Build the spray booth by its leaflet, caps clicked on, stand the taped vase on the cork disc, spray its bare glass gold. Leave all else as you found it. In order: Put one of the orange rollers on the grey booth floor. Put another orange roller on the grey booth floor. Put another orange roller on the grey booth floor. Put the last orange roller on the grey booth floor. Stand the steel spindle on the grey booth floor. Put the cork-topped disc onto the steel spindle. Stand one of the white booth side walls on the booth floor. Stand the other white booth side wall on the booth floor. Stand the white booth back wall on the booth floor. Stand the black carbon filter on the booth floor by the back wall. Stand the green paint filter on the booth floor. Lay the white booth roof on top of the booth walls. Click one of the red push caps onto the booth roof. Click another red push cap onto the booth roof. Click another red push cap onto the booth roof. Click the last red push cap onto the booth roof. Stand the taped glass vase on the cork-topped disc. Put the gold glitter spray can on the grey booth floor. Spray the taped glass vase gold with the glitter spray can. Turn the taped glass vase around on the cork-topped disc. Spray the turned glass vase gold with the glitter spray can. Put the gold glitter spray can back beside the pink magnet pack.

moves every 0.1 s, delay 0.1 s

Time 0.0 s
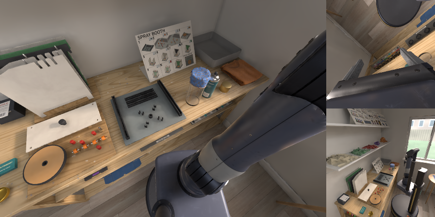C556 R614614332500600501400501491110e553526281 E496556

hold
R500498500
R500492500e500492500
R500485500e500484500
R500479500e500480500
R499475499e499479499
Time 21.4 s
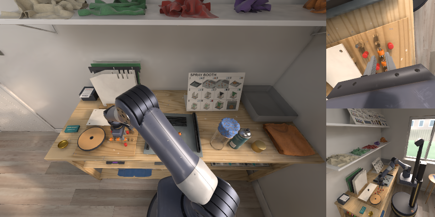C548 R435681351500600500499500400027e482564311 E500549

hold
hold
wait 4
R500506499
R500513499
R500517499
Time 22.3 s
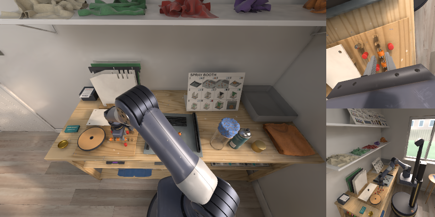C548 R435683351500600500499500400027e481565311 E500549

R500518499
R501515499
R501510500
R501505500
hold
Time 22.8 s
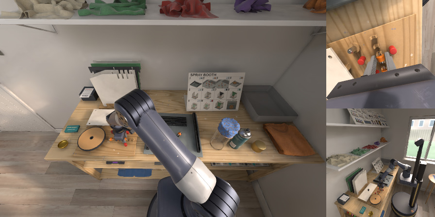C548 R435691351500600499499499400027e479570313 E500549

hold
R501499499500500501483
R501499499
hold
hold
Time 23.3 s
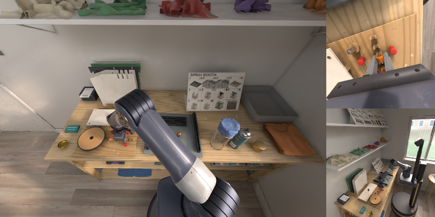C548 R435691351499600499499499400020e479571314 E500549

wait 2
R501490500
R502481500
R509480501500502500500
R516484503500505499500
R523489505500508499500
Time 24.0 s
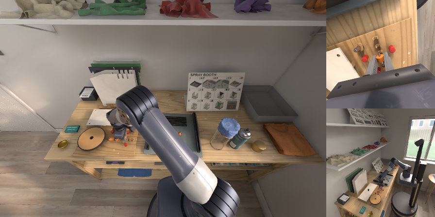C548 R438685351499600500497500400020e481566312 E500549

R528494506501510500500
R532497505501511500500
R533498504500510500500
R536498505500511500500
R539499506500513500500
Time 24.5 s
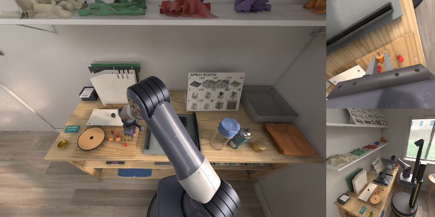C548 R456682355500600500476500403020e492558315 E500549

R539498505500513500500
R538498505500513499500
R537498505501512499500
R535499505501511500500
R535499505501512500500
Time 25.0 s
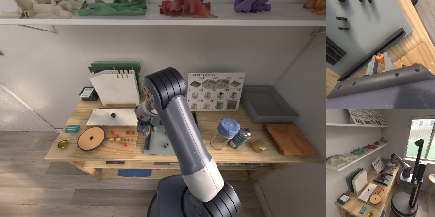C548 R475682358500600501455501411020e500555317 E500549

R537499505500512500500
R541499505500513500500
R543498506500514500500
R541499505500514499500
R536502503500512499500
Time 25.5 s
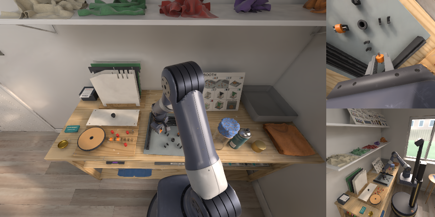C548 R496682362500600501434500425020e512551320 E500549

R524505501501508500500
R515507500501505500500
R507505500
hold
hold
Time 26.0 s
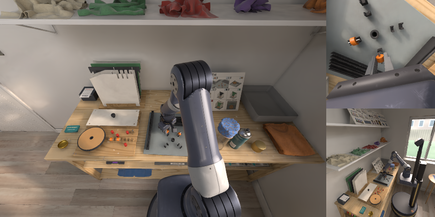C549 R505685362500600501426501433020e518552323 E500549

hold
hold
hold
R500500499
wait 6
R501506500499501500500
R501513500
R501515500
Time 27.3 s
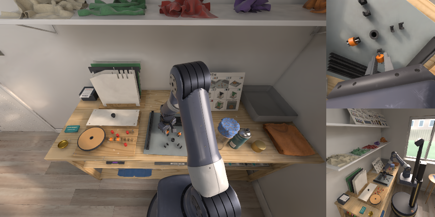C548 R505687363500600501426501433020e517553324 E500549

R500512499
R500506499
R501502499
hold
hold
R501499499499500500518
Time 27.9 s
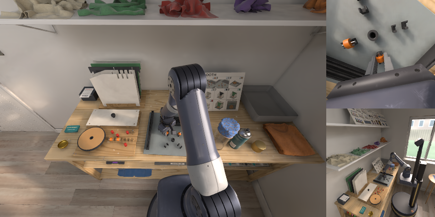C548 R505691363500600501426501433020e516557327 E500549

hold
hold
hold
hold
hold
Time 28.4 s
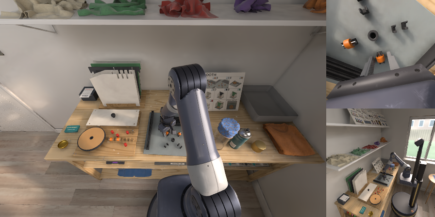C548 R505691362500600500426500433038e517557327 E500549

R500490500
R498482499500499501489
R491482497500497500500
R482486496500495500500
R474488495499493500500
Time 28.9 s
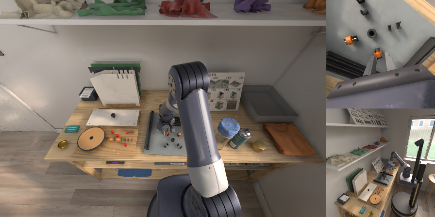C548 R502685362500600500428500431027e516553324 E500549

R469490493499492500500
R462492489499490500500
R456493487498487500500
R453494488498486500500
R452495489499486500500
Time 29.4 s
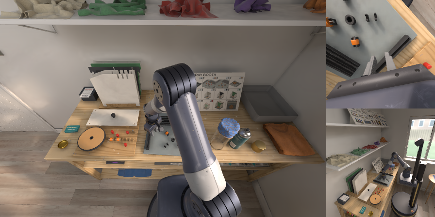C548 R478680356501600497445498416027e504552317 E500549

R452497490500486500500
R449498491500484500500
R449500494500484501500
R447500496500484502500
R448502498500484502500
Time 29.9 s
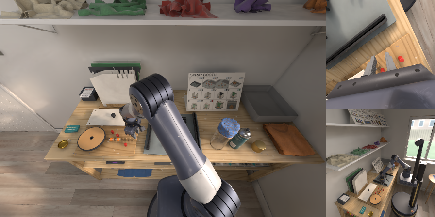C548 R453679352502600498469498405027e492557313 E500549

R450503498501484502500
R454503498502486502500
R462502498501488502500
R473501498501491501500
R481501498501494501500
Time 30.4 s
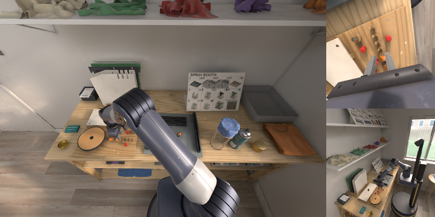C548 R427681351501600500497500400027e478569310 E500549

R491500498
hold
hold
hold
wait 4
R503506499
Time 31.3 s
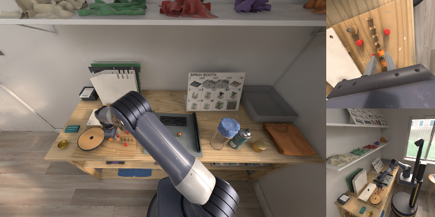C548 R424681351500600500499500400027e477570310 E500549

R505513499
R505517500
R503517500
R502515499
R501511499
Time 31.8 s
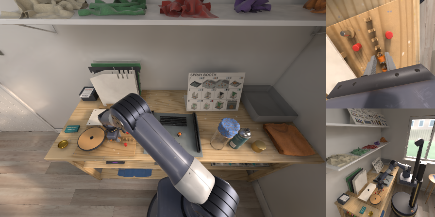C548 R426689351500600500499500400027e475573312 E500549

R501505500
hold
hold
R501499499500500500483
hold
hold
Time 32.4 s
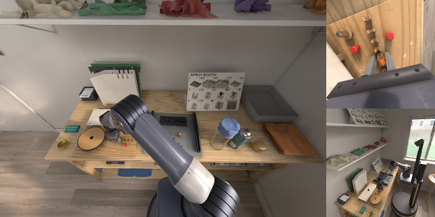C548 R426691351500600500499500400023e475575312 E500549

hold
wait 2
R501490500
R502482499
R508481498500501500500
R515485497499503500500
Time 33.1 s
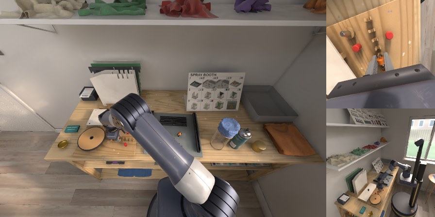C548 R426687351500600500499500400020e477571311 E500549

R522488497499505500500
R527492495498506499500
R530495493498506499500
R531496492499507499500
R533497491499507499500
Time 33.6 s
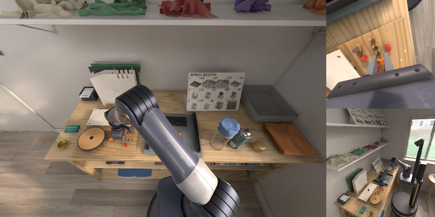C548 R440682348500600497489497401020e484562311 E500549

R534497491498507499500
R537497491498508500500
R539497491499509500500
R542497492499510499500
R544497492499510499500
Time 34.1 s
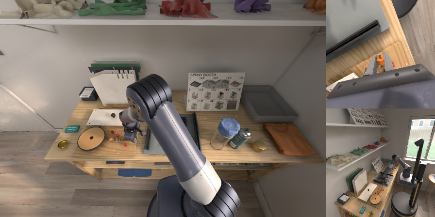C548 R460681344500600495473495404020e494553311 E500549

R543497493500510499500
R542497494500510499500
R542497495500510499500
R544498496500511499500
R546499498501511500500
